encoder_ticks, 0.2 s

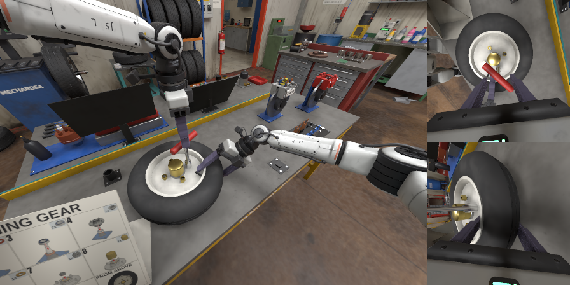R joints 73 29 -92 77 -61 51 24, 497 18 877, -9 70 -71, 9 -71 -70, 94. L joints 128 14 -131 80 -46 72 155, 511 100 1060, 0 -1 -100, 94 33 0, 66. Torso joints 393. Base. Head 0 43. Camera 153 0 1367, 73 0 -68, 0 -100 0
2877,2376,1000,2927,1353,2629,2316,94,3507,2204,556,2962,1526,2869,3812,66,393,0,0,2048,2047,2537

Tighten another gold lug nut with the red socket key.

2878,2376,1000,2928,1352,2629,2317,84,3490,2199,545,2975,1512,2841,3823,66,393,0,0,2048,2047,2536
